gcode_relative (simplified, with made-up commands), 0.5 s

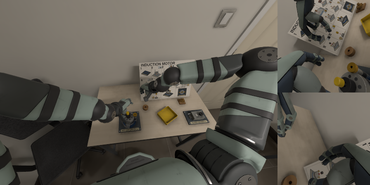R 464 -162 174, 0 0 -100, 96 29 0, 40, tips 12 13 104, 20 66 106, 5 65 105, -8 34 56. L 397 -32 164, 9 -7 -99, -77 63 -11, 81, tips 13 10 103, 20 -90 104, 5 -89 105, -8 -34 56. Base. Head -16 51. Camera 127 -23 646, 61 -18 -78, -28 -96 0

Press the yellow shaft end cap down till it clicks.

T1 G91 G1 X0.0 Y-0.3 Z-0.1 A0.0 B0.0 C0.0 S39.7
T2 G91 G1 X-2.0 Y-1.2 Z-9.4 A4.5 B4.8 C0.2 S53.3
T2 M100 (thumb) 0.1 -19.9 2.2
T2 M100 (index) -0.2 18.1 1.2
T2 M100 (middle) -0.1 15.7 0.3
